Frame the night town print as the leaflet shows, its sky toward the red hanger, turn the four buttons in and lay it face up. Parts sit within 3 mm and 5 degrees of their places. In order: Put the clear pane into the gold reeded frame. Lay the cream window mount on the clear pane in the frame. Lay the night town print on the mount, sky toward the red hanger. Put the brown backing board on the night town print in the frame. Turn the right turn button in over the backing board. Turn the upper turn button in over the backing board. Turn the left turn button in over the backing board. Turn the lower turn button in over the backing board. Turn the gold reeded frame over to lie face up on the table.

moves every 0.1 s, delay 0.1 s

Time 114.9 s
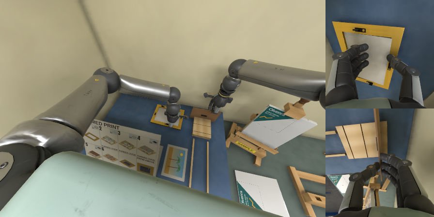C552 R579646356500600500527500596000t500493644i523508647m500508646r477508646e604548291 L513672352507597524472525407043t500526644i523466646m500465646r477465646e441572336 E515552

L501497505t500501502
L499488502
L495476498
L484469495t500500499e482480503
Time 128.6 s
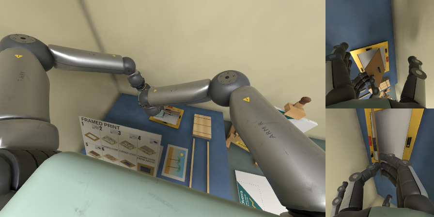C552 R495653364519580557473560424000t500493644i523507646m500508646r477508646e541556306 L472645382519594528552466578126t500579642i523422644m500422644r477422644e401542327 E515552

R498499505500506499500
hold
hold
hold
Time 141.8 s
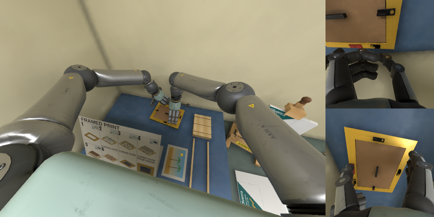C552 R517667366500600500483500401126t500425645i523574647m500574647r477574647e551565306 L495668396530591529416510554000t500500645i523489608m500489608r477489608e419568334 E515552

hold
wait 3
L501499498
R501499497
hold
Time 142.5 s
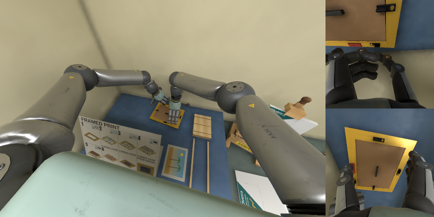C552 R518667366500600500483500401126t500424645i523574647m500574647r477574647e551565306 L495668397530590530416510554000t500500645i523489608m500489608r477489608e419567334 E515552

hold
R503509497500503500500 L504506499
R504519498500505500500 L507512499
R503522498 L506512498
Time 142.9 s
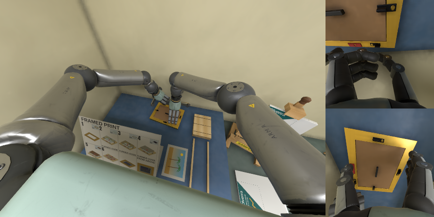C552 R518668366500600500482500402126t500424645i523574647m500574647r477574647e551566306 L495669397530590530416510554000t500500645i523489608m500489608r477489608e420568334 E515552

R502519498 L502508498
R501515497 L499504497
R501518497 L498502498
R502518499499503501500 L497503497
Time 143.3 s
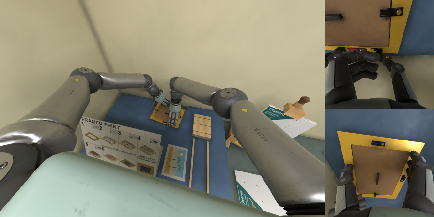C552 R519674367500600501479501402126t500424645i523575646m500575646r477575646e549571307 L496673397530590530416510554000t500500645i523489608m500489608r477489608e422571335 E515552

R503518501499506501500r500498501 L497503495
R502518501t500501500m500497501 L496503492
R499518499499501500500i500495502m500495502r500495502 L495504489
R498518497498499500500t500502501i500493503m500493503r500493503 L497505487
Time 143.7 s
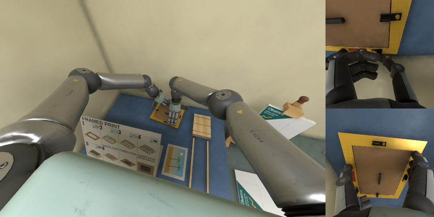C552 R519674369500600501476501403126t500423644i523578645m500579645r477579645e546572307 L495672397530590531416510554000t500500645i523489608m500489608r477489608e420571336 E515552

R497517496498498500500t500502501m500491503r500491503 L499505487498500501500
R497517495499496501500i500491504m500490504r500490504 L501505487
R496517495499495501500t500504502i500490504m500490504r500490504 L505505487
Ri500489504m500489504r500489504 L508505488
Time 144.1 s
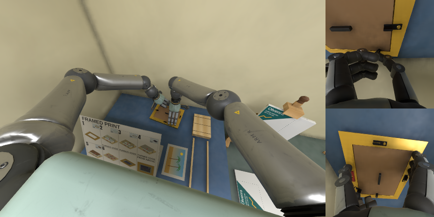C552 R519674369501600501478501403126t500422643i523579644m500579644r477579644e545572307 L495672393530590531416510553000t500501645i523489608m500489608r477489608e418571335 E515552

R497517495t500507503i500488505m500489505r500489504 L511505489
R497517495500496501500t500508504i500488505m500488505r500488504 L511506491
Rt500509505i500488505 L510506493t500496499
R498517496501498500500t500511505i500488505m500488504r500489504 L501505496t500495499
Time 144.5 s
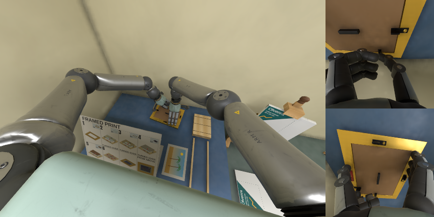C552 R519674369500600500480500402126t500419642i523577645m500576646r477576645e545572307 L498671390529590531416509553000t500504646i523489608m500489608r477489608e419571335 E515552

R500515495501500500500t500513505m500489504r500490504 L494503500
R502507495t500514505i500488504m500489504r500490504 L492500502t500493498
R503497496501500500500t500515506m500489504r500490504 L494494501499502500500t500495498
R503493497t500515506r500492503 L498485498500506502500t500498499e497486501
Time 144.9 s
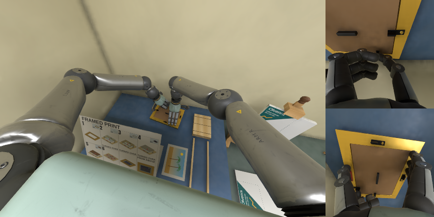C552 R518673367500600499479499402126t500420642i523574647m500573647r477572647e547571306 L496672390530591530416510554000t500500646i523489608m500489608r477489608e417570334 E515552

R502492496t500512505m500495502r500496502 L500481495500510504500t500501500e501484502
R501491495i500505498m500504498r500505498 L500485493500514505500e505486503
R501490496t500498499i500509497m500508497r500508497 L500493492500516505500
R503490498501500500500t500492497m500508497 L500496493500517505500
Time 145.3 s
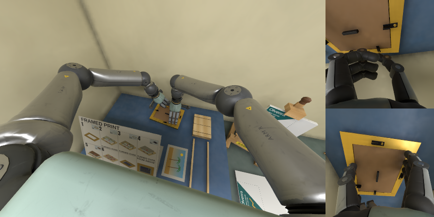C552 R519671366500600500479500402115t500433648i523565649m500566650r477566650e551568306 L495666388530592525424506565000t500499645i523489608m500489608r477489608e416565333 E515552

R505489499t500491496r500504498 L500497494500517506500
R508491497502499501500i500502499r500502499 L501497493500517506500
R510492496503498502500 L502497492500517506500
R512493496504497502500r500501500 L501496493500517506500
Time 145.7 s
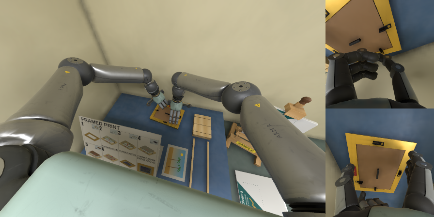C552 R521667365499600502480501402126t500426645i523573647m500573647r477573647e557565306 L495665385528594518443501582000t500499645i523489608m500489608r477489608e420561334 E515552

R513494496504497502500 L501496493500517506500
R513495496504498502500t500499500 L500496493500516505500
R513495496504498502500 L500496493500516505500
R513494496504498502500 L501497493499517506500e519490504
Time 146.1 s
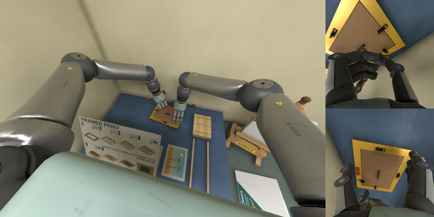C552 R525664365497600507483506402126t500425645i523574647m500573647r477574647e569562305 L495663383524596512463497593000t500500645i523489608m500489608r477489608e423557336 E515552

R513494496504498501500e519495496 L501496493500517506500
R512495496504497501500e516493496 L501496493500517506500
R511495497504497502500 L501496493500517506500
R511497496503498502500 L501497492500517506500
